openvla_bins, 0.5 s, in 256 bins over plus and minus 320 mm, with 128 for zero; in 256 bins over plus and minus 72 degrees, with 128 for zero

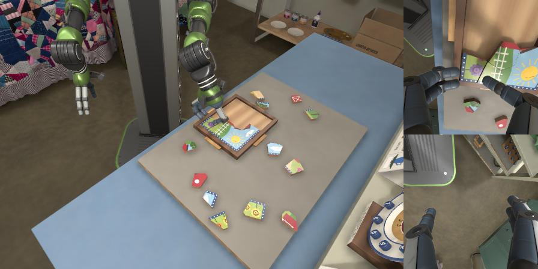R -445 -125 1005, -2 81 58, 9 58 -81, 126, tips 0 -75 146, 12 74 147, -12 74 147. L 23 -49 890, -5 65 76, 76 51 -39, 36, tips 0 28 130, 12 -26 131, -12 -26 131. Base. Camera 1496, 5 -65 -76

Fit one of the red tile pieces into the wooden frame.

128 128 128 128 128 128 255 128 128 128 128 128 128 128 128 128 125 141 111 119 73 71 74 128 128 128 128 128 128 128 128 128 128 128 128
